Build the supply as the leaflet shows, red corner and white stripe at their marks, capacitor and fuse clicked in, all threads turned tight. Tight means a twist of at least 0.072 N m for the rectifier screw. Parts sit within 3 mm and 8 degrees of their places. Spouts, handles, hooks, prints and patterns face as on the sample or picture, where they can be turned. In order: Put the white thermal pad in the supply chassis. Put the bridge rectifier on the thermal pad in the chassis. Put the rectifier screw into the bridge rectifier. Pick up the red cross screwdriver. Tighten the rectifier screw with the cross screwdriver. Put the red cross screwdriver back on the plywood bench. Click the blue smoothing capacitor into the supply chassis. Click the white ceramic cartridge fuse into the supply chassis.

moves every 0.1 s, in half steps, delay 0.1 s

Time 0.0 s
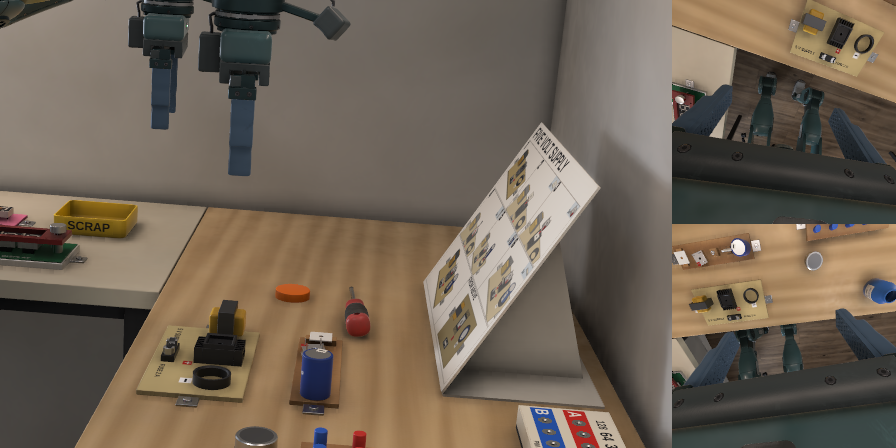C515 R480556523501600500507500400110e428513469 L450562596500600500509500400110e418518663

hold
B505502500
B517508500
B530515500
B539520500
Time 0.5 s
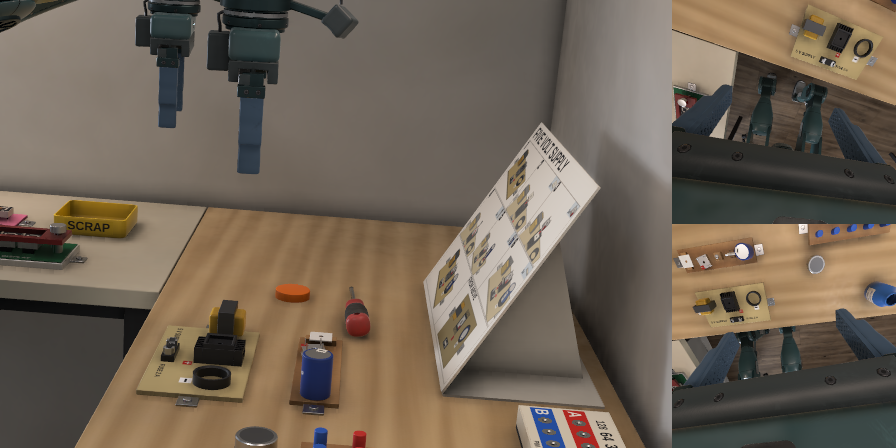C515 R482556524501600501507501400110e431513471 L452561597500600500508500400110e421518664

B540521500
B532516500
B518509500
hold
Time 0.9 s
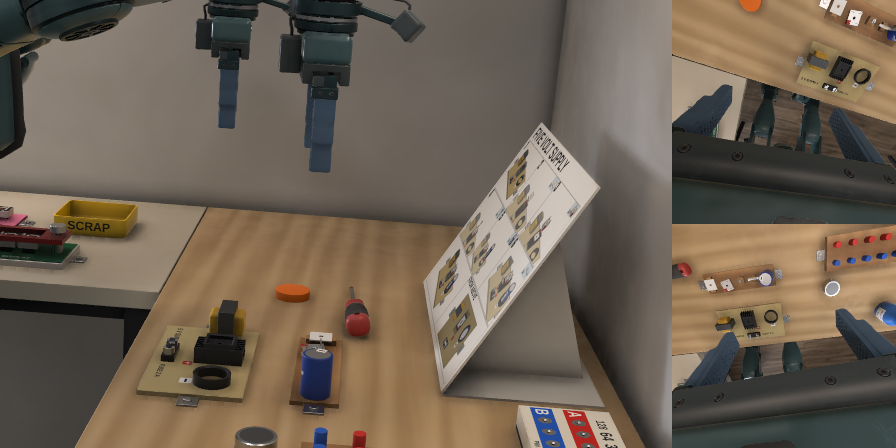C515 R500557535500600500507500400110e447513480 L470562608500600500509500400110e436518673

hold
hold
hold
hold
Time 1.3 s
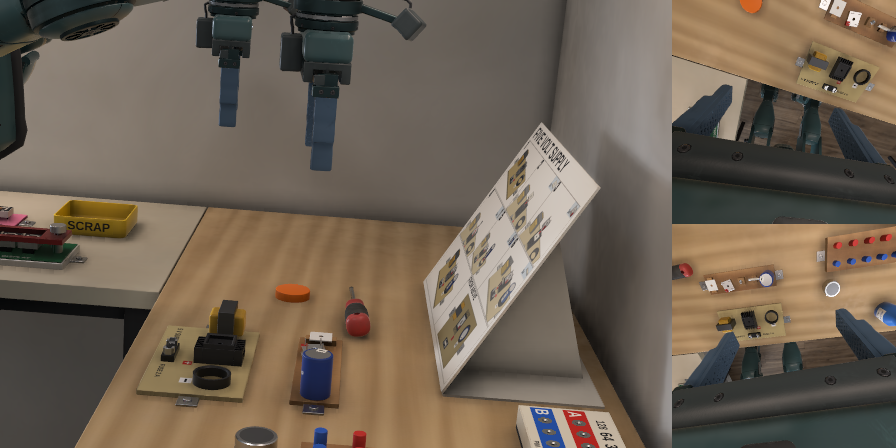C515 R499556534501600500507500400110e448513481 L469561607500600500509500400110e438518674

hold
R500502502500500500496
R502514514
R502530531500500500488
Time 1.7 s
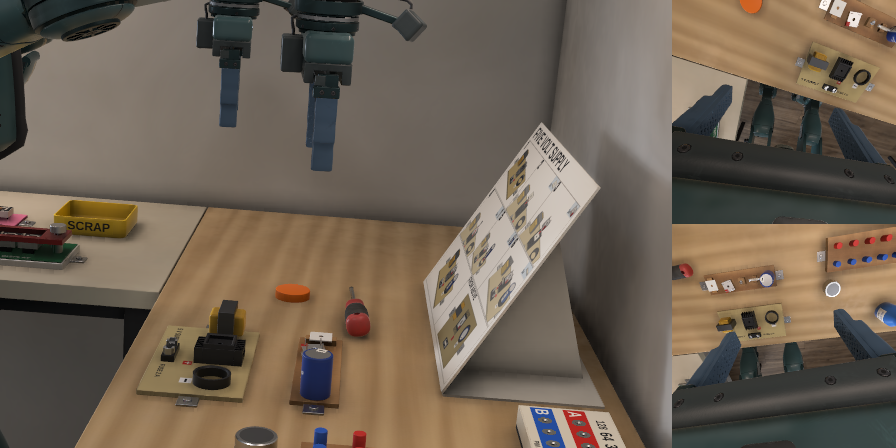C515 R500557535501600500507500400106e448513481 L469561607500600500509500400110e437518674

R503550551
R504566569500502500486
R507574578500504500500
R507580580500504500486
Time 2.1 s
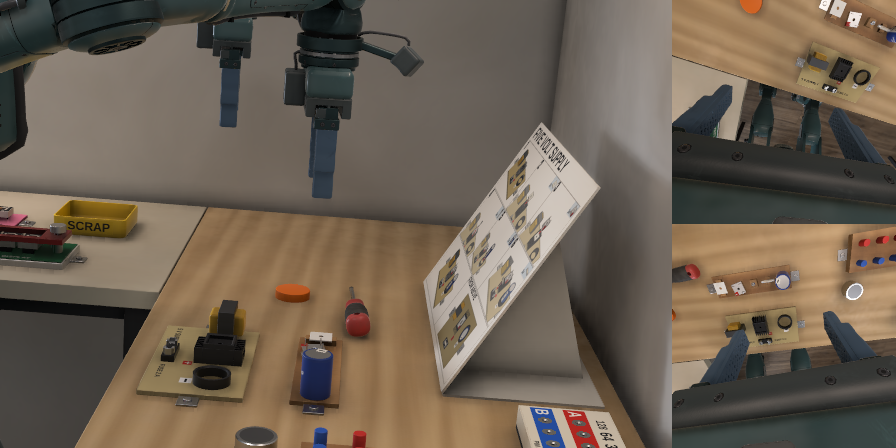C515 R501568547500600500506500400083e452516487 L469561607500600500509500400110e438518674

R505580579e530526563
R505578579500504500486
R507578582
R507578582502504500486
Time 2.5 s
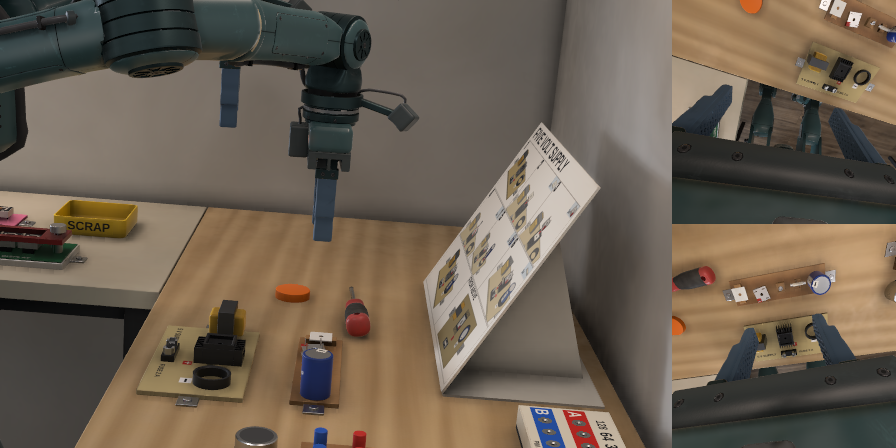C515 R502586565500600499503499400060e459522501 L469561607500600500509500400110e438519674

R505580577
R506582574500504498493
R506588561
R504588547500502500500
